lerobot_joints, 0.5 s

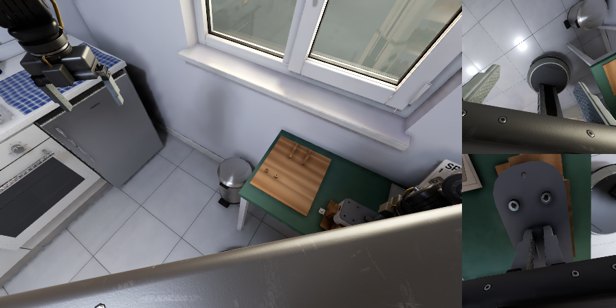R joints 53 94 -109 121 -38 -23 59, 186 -530 130, 0 0 -100, -72 69 0, 15. L joints 127 29 -119 100 -75 29 157, 531 253 481, 0 0 -100, 0 -100 0, 110. Torso joints 896. Base. Camera 119 -12 799, 54 -10 -84, -18 -98 0
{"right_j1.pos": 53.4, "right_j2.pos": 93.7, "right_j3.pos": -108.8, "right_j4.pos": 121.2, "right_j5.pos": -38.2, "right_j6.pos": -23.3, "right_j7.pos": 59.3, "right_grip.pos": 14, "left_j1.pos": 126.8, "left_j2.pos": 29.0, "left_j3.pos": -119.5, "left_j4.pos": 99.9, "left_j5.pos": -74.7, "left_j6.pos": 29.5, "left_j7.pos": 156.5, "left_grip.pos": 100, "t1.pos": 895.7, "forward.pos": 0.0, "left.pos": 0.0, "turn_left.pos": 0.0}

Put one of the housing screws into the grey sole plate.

{"right_j1.pos": 54.5, "right_j2.pos": 96.0, "right_j3.pos": -106.5, "right_j4.pos": 123.7, "right_j5.pos": -41.9, "right_j6.pos": -22.8, "right_j7.pos": 60.5, "right_grip.pos": 27, "left_j1.pos": 126.9, "left_j2.pos": 29.1, "left_j3.pos": -119.5, "left_j4.pos": 100.1, "left_j5.pos": -74.7, "left_j6.pos": 29.5, "left_j7.pos": 156.6, "left_grip.pos": 100, "t1.pos": 895.8, "forward.pos": 0.0, "left.pos": -0.1, "turn_left.pos": 0.0}
